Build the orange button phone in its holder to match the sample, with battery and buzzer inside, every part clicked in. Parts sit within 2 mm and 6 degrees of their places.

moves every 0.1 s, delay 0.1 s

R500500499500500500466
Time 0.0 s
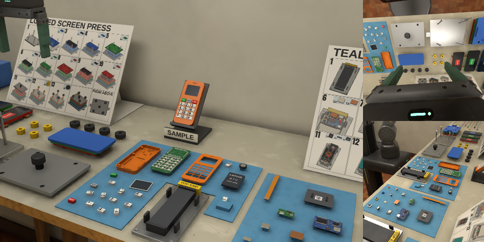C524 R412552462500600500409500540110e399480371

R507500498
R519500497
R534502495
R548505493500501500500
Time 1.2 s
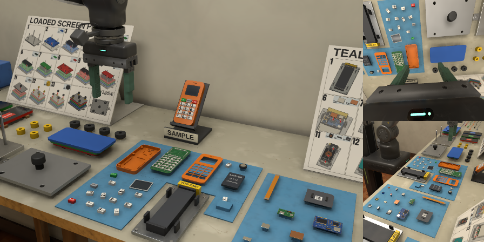C524 R464578451499600500410499543076e413483381

R527541490500501499500
R518530493
R510518495
hold
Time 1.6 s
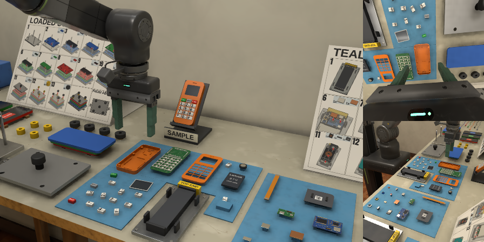C524 R475594447499600499410500544076e421487389

hold
R499499500
hold
R499503500501500500488
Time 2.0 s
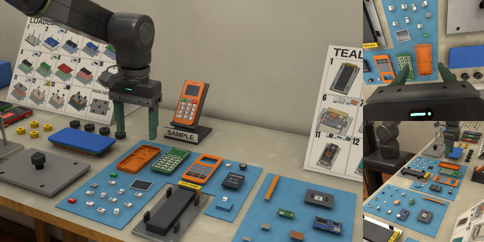C524 R475595447500600500410500544076e422488389

R500515503
R501527505500501500500
R501532505
R501530504
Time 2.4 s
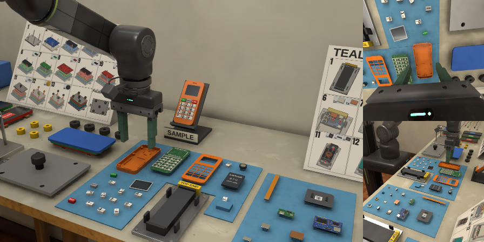C524 R475604449500600500411500545064e424490393

R500522502
R499514500
R499506498
hold
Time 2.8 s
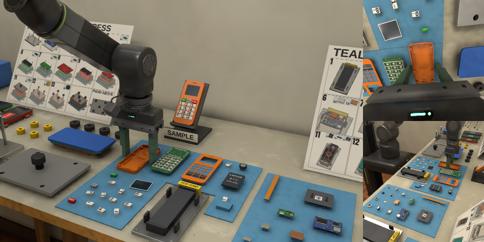C524 R476613450500600500411500545064e427493399

hold
R500500500501500499489
hold
R499499499500500500500
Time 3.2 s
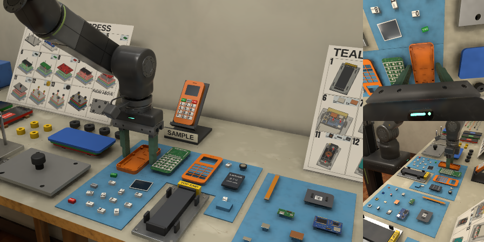C524 R476613450501600501411500545064e427493399

hold
hold
R500499499500500500496
R500498499500500500490
R499494499500500500490
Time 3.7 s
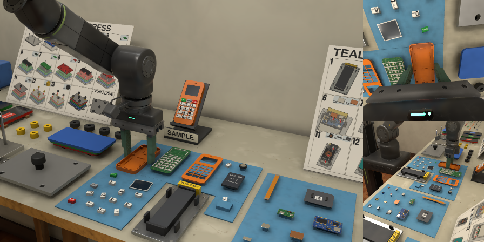C524 R476613450500600501411500545055e427493399

R500490497500500500490
R504487488
R509487476
R513490464
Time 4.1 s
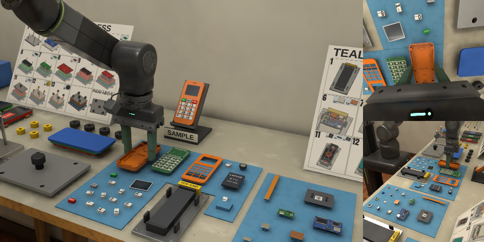C524 R477609447500600500411500545055e426492396

R517492456
R518493453
R518494452
R518495453
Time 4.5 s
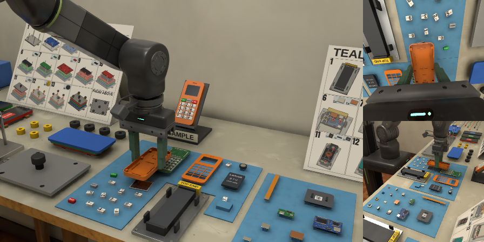C524 R484606430500600501411499545055e427488386

R518497453
R518499453
R518500455
R514502463499499500500
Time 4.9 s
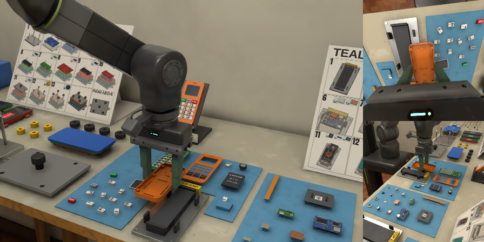C524 R492605409500600501411499545055e429486377

R510502473
R505501486
hold
hold
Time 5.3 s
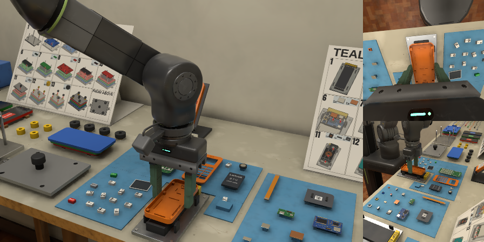C524 R497605397500600500410499544055e432485373

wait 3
R499499500
R498499500
hold
R499499500
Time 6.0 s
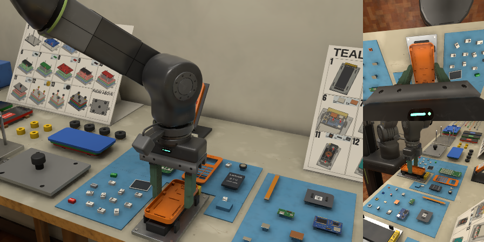C524 R497605397500600500410500544055e431485373

hold
hold
R499501500
R500504501501500499500
R500506502
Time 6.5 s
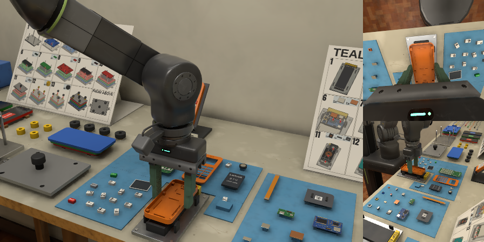C524 R497606397500600500410500544055e431485373

R499505501
R499504500
R499505499
R499504500
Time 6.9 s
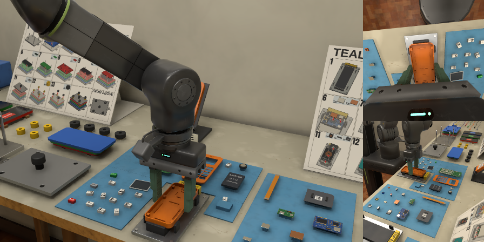C524 R497608397501600501410500544055e433486374

hold
hold
R499502500500500500515
R499502500500500500505
R499501500
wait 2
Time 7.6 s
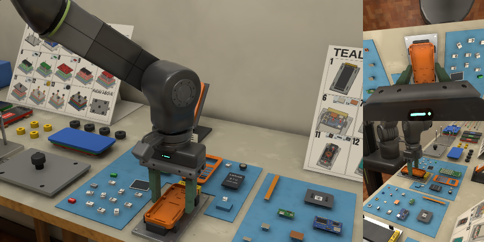C524 R497608397500600501410500544060e433486374

R499498500
R499492500
R501486501500502500500
R508488506500512500500
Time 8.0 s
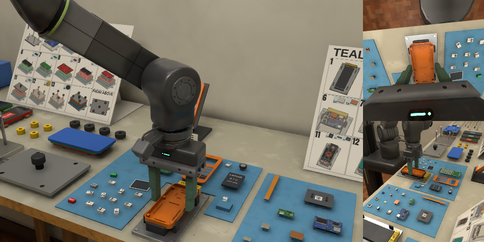C524 R497606398500600501410500544060e432486374

R516494513500524500505
R525497521500536500500
R532498526500545500500
R535500528500549500500
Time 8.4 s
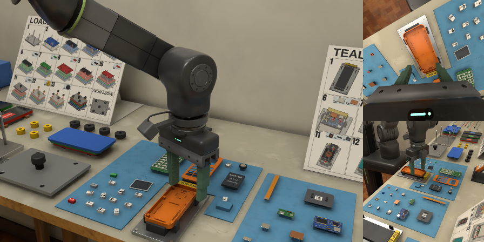C524 R505604405501600500437500578065e436488377

R535502528501550500497
R535504528501550500500
R533506527500549500500
R527506523500541500507
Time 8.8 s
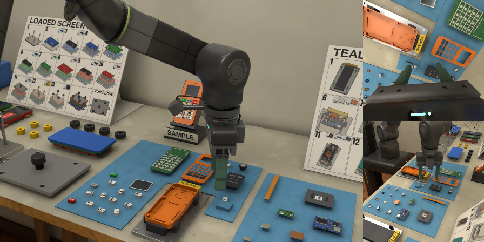C524 R521605417500600500508500600062e448496385

R520505517501530499500
R510502509501516499500
hold
hold
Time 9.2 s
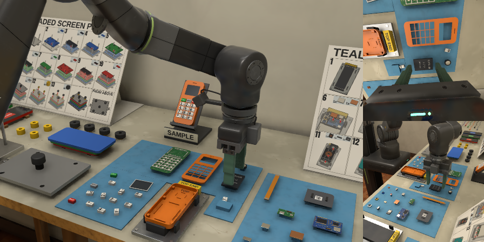C524 R529607423500600500544500590062e455502391

R499499499500500500500
hold
hold
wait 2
R498505500
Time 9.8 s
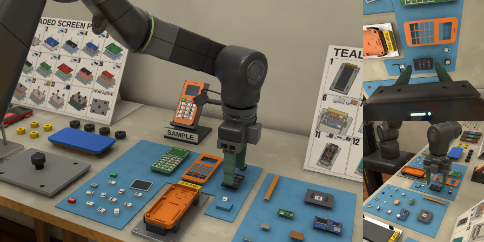C524 R529607423500600500544500590062e455502391

R497511500
R498509500
hold
hold
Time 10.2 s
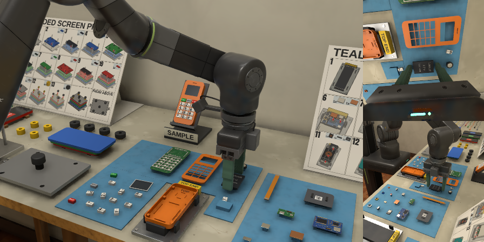C524 R529611423500600500544500590062e456503392

R499499499500500500489
hold
hold
hold
R499498500500500499493
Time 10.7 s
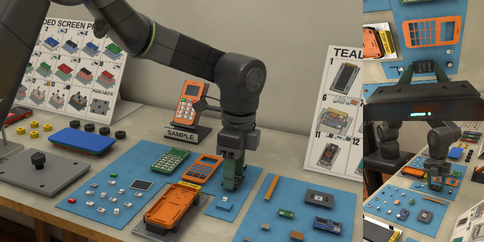C524 R529611423500600500544500590053e456503392

R499494500
R497489498500500500500
R490487491
R480488483
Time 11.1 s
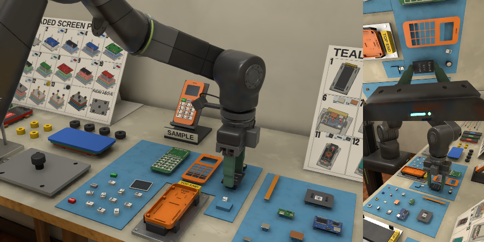C524 R529609423500600500544500590053e455502391

R470488475
R464490468
R461493465
R461497465
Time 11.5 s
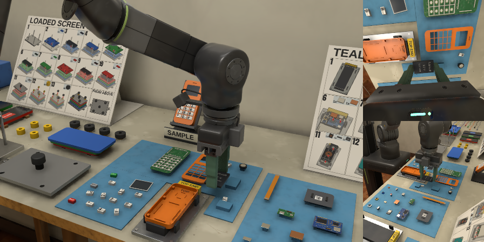C524 R517604413501600500544500590053e445494383

R461499466
R462500467
R468500472
R476501480
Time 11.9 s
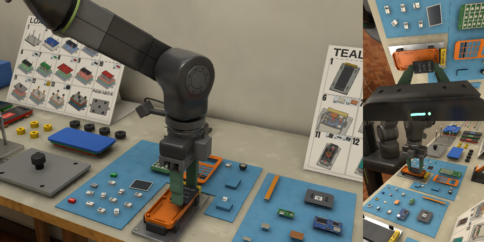C524 R500604398501600500544499590053e433486374

R487501489
hold
hold
hold
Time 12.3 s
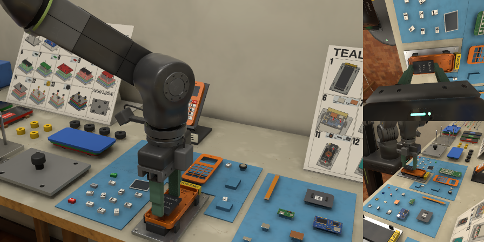C524 R494604392500600500544500590053e428484370

R500504500
R500508500500501500500
R500508500
R499504500
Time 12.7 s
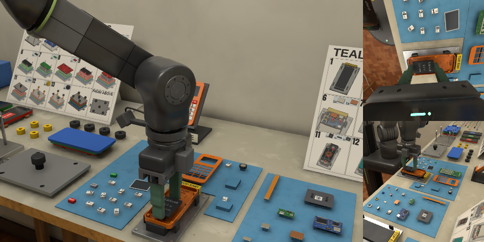C524 R494606392500600500544500590053e430484371

R499502500
R499501500500500500514
R499500500500500500505
hold
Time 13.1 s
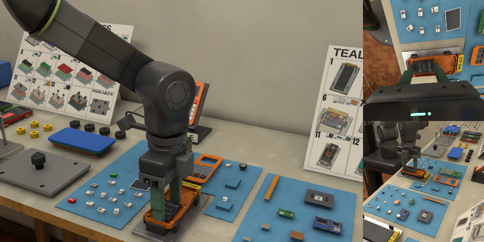C524 R494607392500600500545500590053e431485372

hold
R498500497
hold
hold
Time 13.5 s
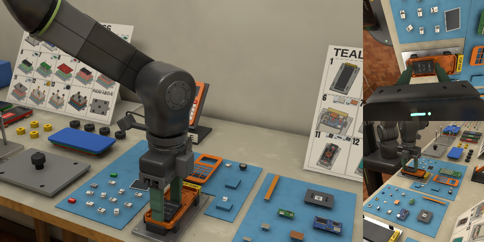C524 R494608393500600500545500589058e431485372

R500496500
R500493500
R499493500
hold
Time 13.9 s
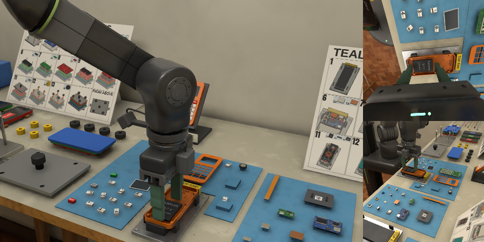C524 R494606393500600500545500589058e430484371

R499499500
R499499500500500500472
hold
hold
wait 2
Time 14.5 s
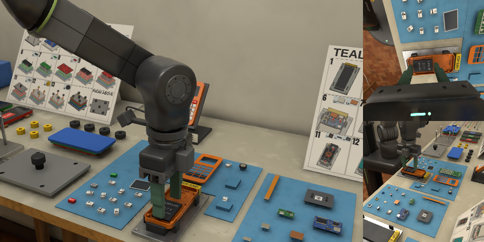C524 R494605393500600500545500589043e429484371

hold
R499501499
R499504499
R499507499
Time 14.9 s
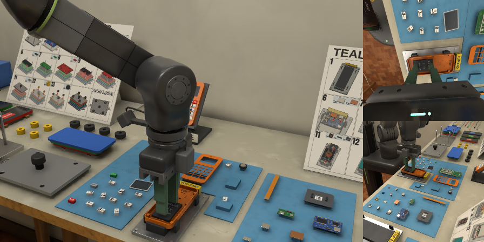C524 R494606392500600500545500589030e429484371

R499505500
R499503500
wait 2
R499496500
R500491501
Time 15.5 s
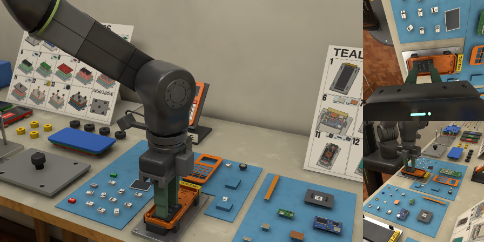C524 R494607392500600500545500589030e430485371

R507491508500497500500
R514494517500494500496
R522496526500491500500
R528496532500489500500
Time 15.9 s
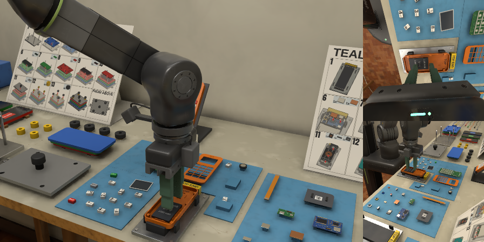C524 R499604398500600500539500592029e433486374

R531498534500488500500
R531499534500488499500
R530500534501488499500
R530501534501488500500
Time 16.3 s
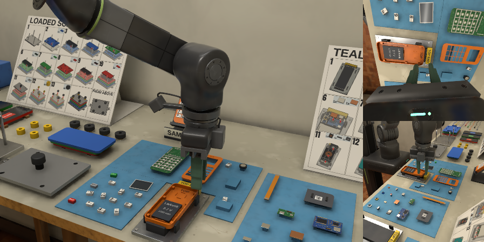C524 R511603411500600499524501597026e441491381

R530502534500488500500
R530504534500487499500
R530506534501487499500
R529506533501488500500
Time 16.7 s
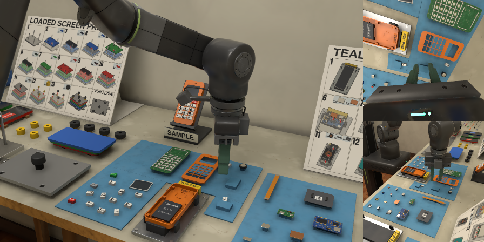C524 R525604426500600500505500600026e452500391

R524506527500491500500
R517505519500493499500
R508502510
hold
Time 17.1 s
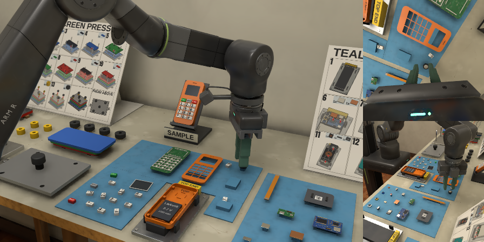C524 R536608438500600500490500600026e460511400

hold
hold
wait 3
R499498499
hold
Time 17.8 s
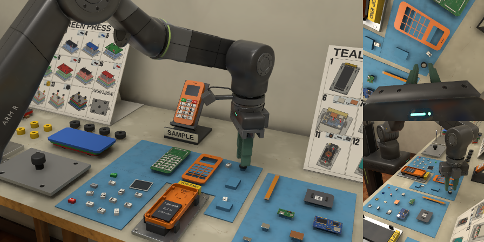C524 R536608439500600500489500599026e461511400

hold
hold
R499505500
R499510501
R499508501
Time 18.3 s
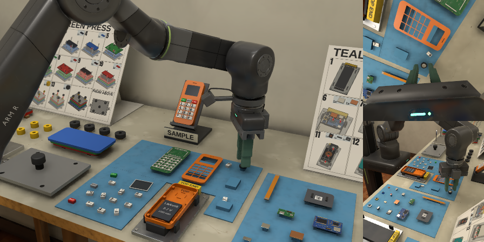C524 R536609439500600500490500599026e461511400

R499503500500499500489
hold
hold
hold
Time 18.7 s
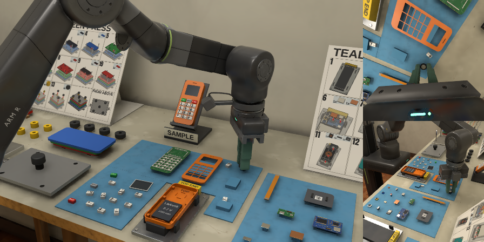C524 R536611439500600500489500599017e461513401

R499498500500501500494
R499494500
R497490498500499500500
R490489490501492500500
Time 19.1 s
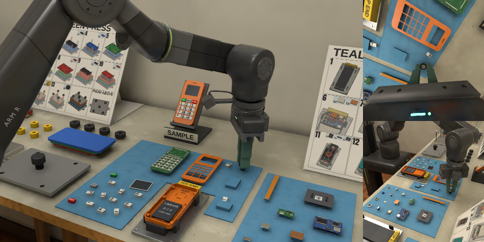C524 R536609439500600500489500599016e461512400

R480490481500484500500
R470490472500477500500
R462490466500471500500
R460491462500469500500
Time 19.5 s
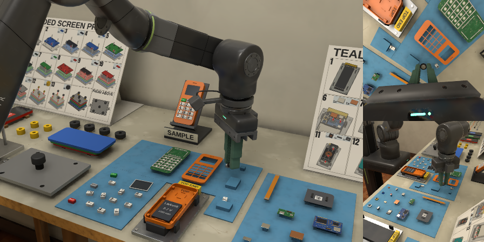C524 R524605428500600501457500590016e452501392

R459494462499468500500
R459497463499468500500
R461499464500469500500
R467500470500474500500
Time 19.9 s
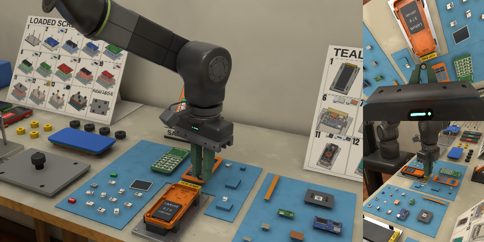C524 R507604411501600501420500560016e439490381

R475501477499481500500
R486501488499490500500
hold
hold
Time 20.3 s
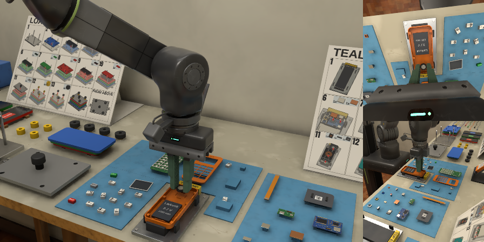C524 R500604405501600500410501544016e434487377

hold
R499500499500500500500
hold
R499502500
R500506500
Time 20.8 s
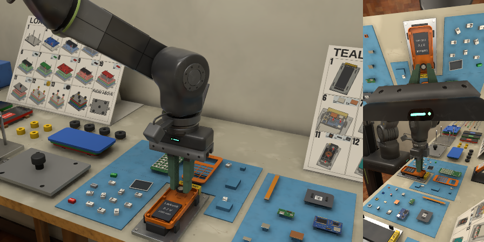C524 R501604405500600500410500544016e434487377

R500507500500499501500
R499504500
R499502500
hold
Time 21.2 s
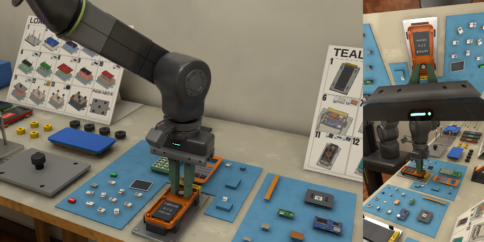C524 R501607405499600500410500543016e436488378

R499500500500500499515
R499500499500500499506
hold
R499499500
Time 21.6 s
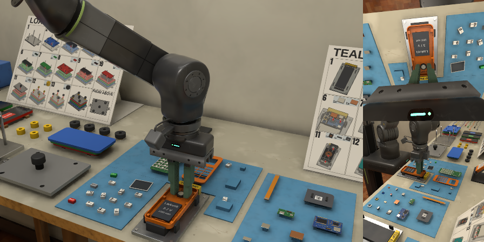C524 R501607405500600500410500543027e436488378

hold
hold
R499498499
R499495499
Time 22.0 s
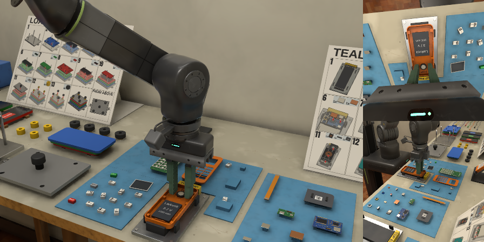C524 R501607405500600500410500543022e436488378

R499494499
R499496500
R499498500
R499499500500500500478
